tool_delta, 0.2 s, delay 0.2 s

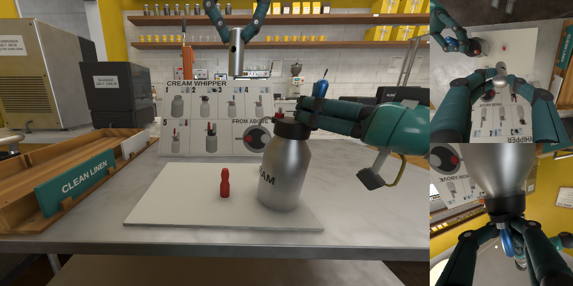R 148 27 291, -61 -13 78, -78 -8 -62, 0, tips 0 1 141, 12 -2 143, -12 1 143. L 37 -97 337, 0 100 1, -99 0 15, 16, tips 0 17 146, 12 -15 146, -12 -17 146. Base. Head 25 17. Camera 224, 0 29 96, 100 0 0

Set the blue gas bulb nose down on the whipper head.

R498500500500500500501t500507497i500493497m500495498 L500500499500500500485t500492497i500507497m500506498 B500500500 E499500
